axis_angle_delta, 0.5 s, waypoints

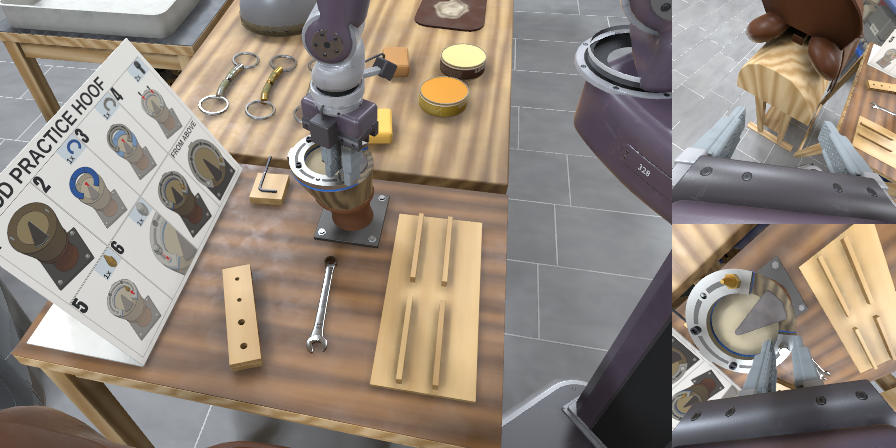R 297 -428 153, 0 0 -100, -39 92 0, 24. L 358 202 297, 69 -28 -67, -37 -93 0, 94. Base. Camera 590 100 699, -31 -60 -74, -86 51 -5

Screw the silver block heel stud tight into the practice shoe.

right position: 0.0 0.0 0.0; rotation: 0.01 0.02 1.00 5.5; gripper: 0.0
left position: 0.0 0.0 0.0; rotation: -0.62 -0.78 0.07 0.1
base: 0.1 0.0 0.0
